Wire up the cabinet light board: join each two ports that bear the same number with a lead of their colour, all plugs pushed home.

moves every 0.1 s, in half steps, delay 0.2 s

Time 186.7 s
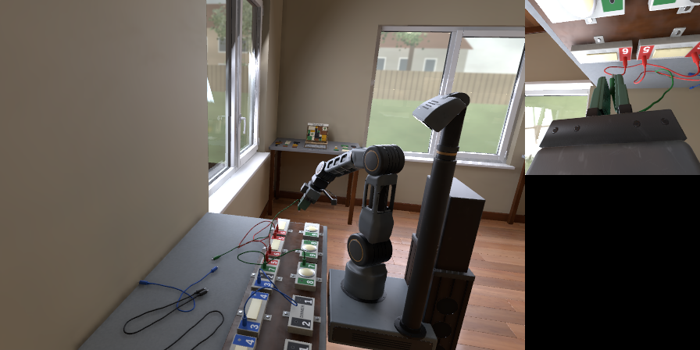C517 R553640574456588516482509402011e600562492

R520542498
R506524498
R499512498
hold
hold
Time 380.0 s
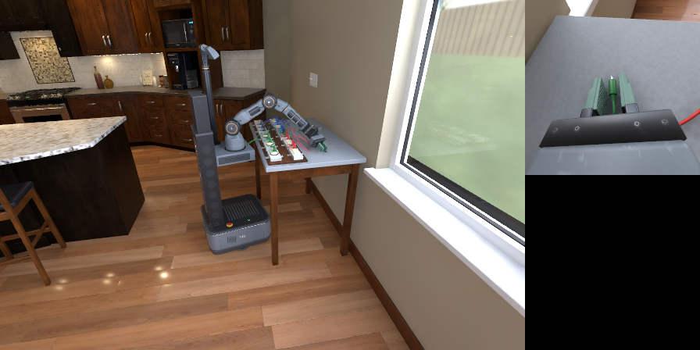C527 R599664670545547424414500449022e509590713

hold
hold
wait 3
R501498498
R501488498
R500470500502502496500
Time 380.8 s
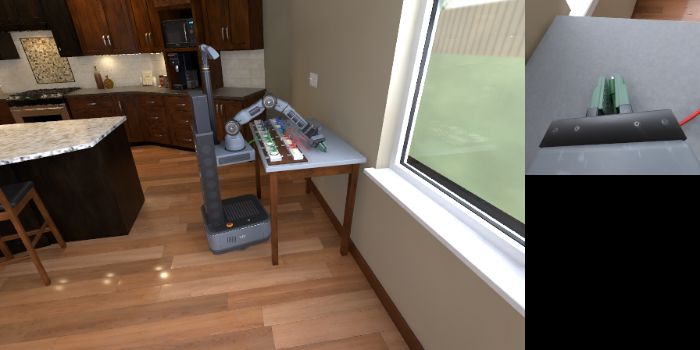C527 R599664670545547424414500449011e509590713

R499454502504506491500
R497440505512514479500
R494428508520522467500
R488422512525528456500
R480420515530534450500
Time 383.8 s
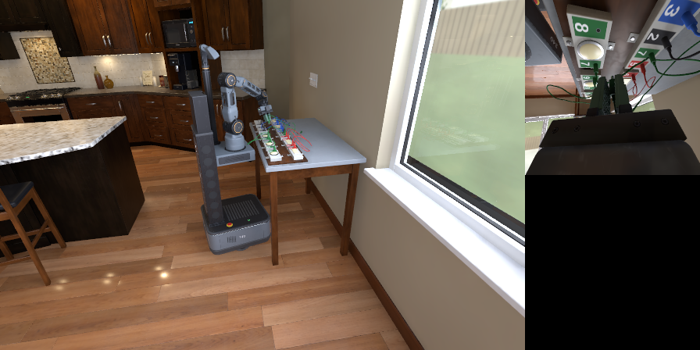C527 R505637751522590463588498548011e441555715

R494528504
R500512500
hold
hold
R499518502509500504500
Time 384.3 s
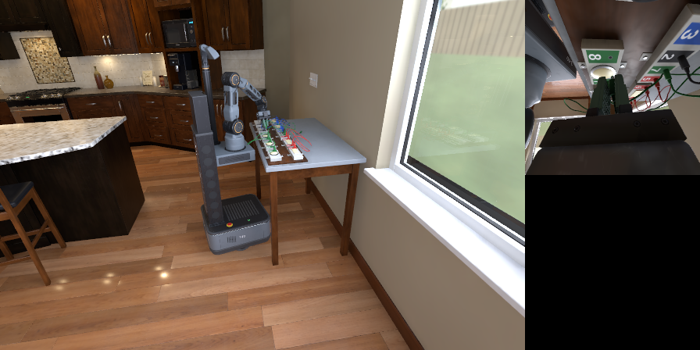C527 R502646753517591461592500540011e446555720

R498534504517500506500
R499534502512500503500
R497526501504500502500
R500522500
R500518500
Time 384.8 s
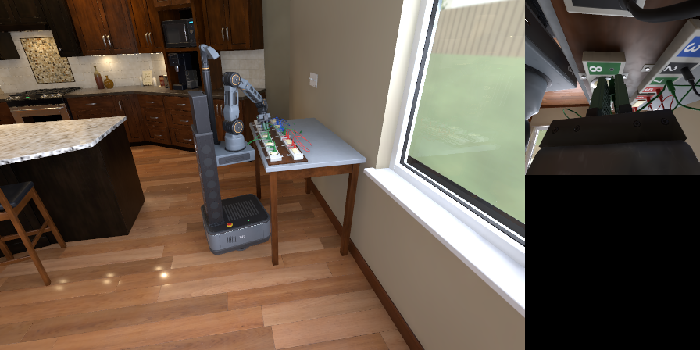C527 R501652754514594468592500540011e447555721

R500516500
R500514500
R500510500
hold
hold
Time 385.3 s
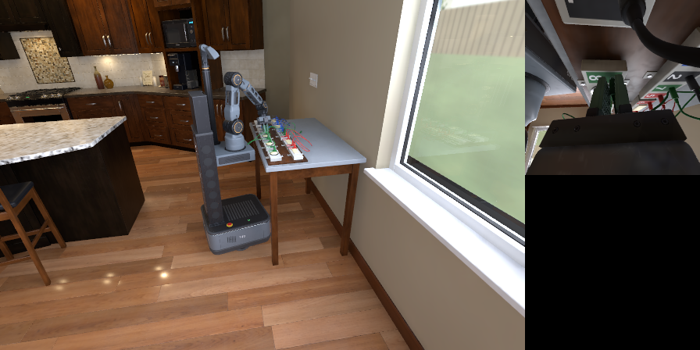C527 R502656754514594468592500540011e450555724

R500510500502512501500
R502512501502524501500
R502514501502528501500
R502512501502522501500
R499512502502504501500
R497512501502484501500
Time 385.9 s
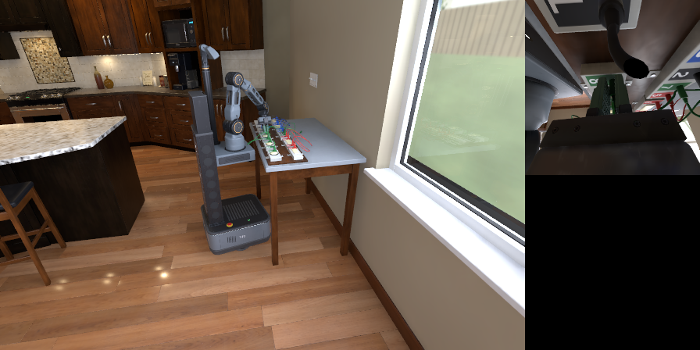C527 R502657754509594467596500526011e452555726

R497514501502474501500
R497514501502474501500
R497516501501482503500
hold
hold
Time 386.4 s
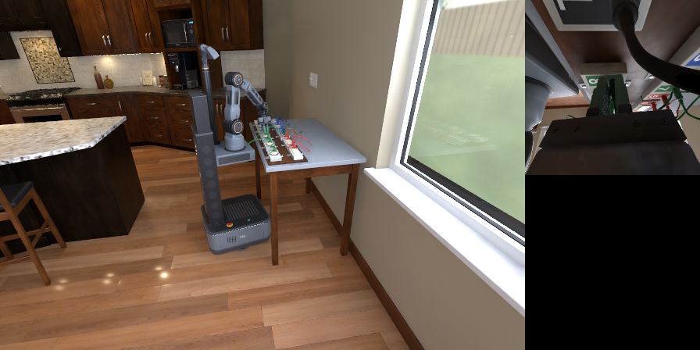C527 R502658754514594467593499537011e451555725

R500508500504500502510
R500502500
R500500500
R499498502
R499492502
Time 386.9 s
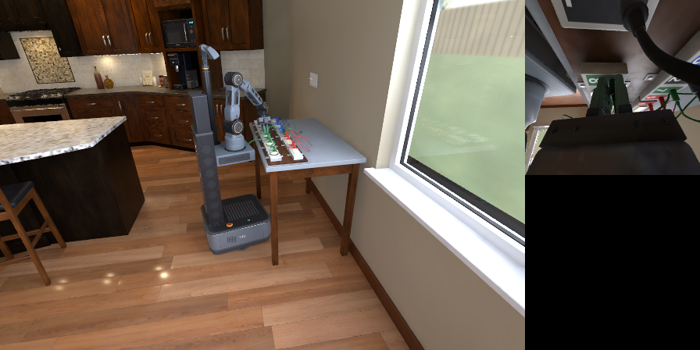C527 R502658754514594468592500539011e450555724

R498484504
R497470505
R501454507502502501500
R515442509506510505500
R533436511514520513540
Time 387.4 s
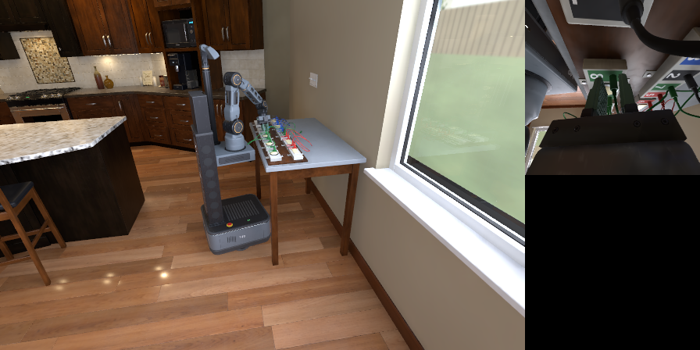C527 R501654754514594469592500540021e448555722

R560434513526528521500
R585436511534534527500
R608448510543534531500
R620460512550528530500
R629472511554518525500
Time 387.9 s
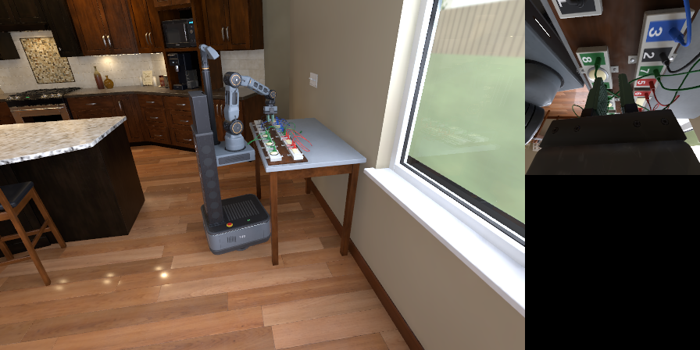C527 R513636757495599486597508521021e451555722

R631482512559510521500
R633496513563502516500
R631506512566498509500
R627516510565494502500
R617526508563492496500
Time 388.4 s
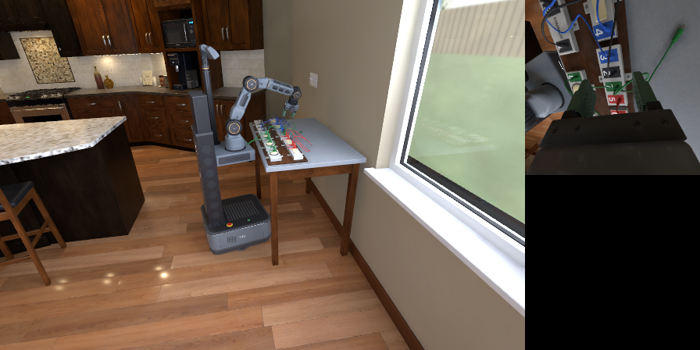C527 R548628760472588539596523516061e482565725

R598536508559490492500
R578542507553492489500
R551536504539494492500
R528526502522496495500
R511514505510498498500
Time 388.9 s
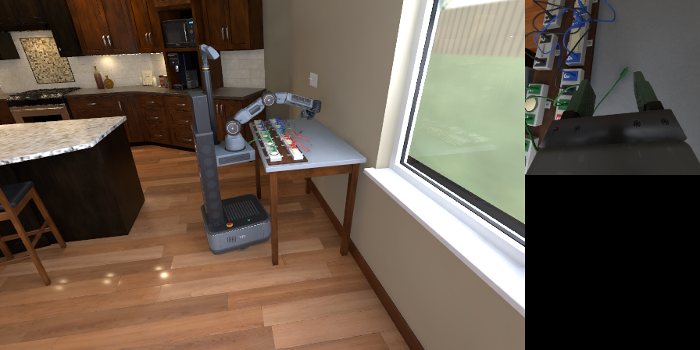C527 R577635762469555578594506533061e510591720

R503506503
hold
hold
R497506505502506501461
R497514512504510502500
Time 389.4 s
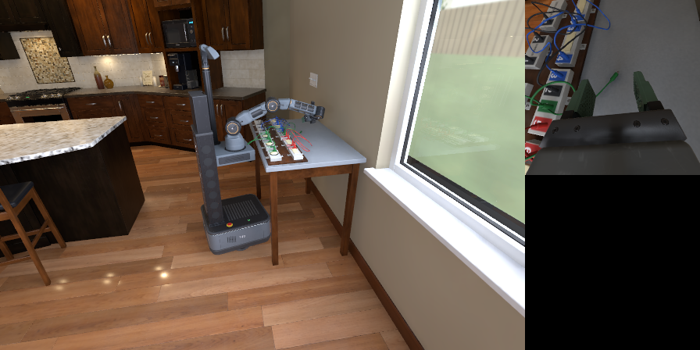C527 R581638762469547583594500535061e514598719

R492524518507516503500
R489532524506524505500
R486536526505528504500
R485540528504528502500
R486542526500528500500
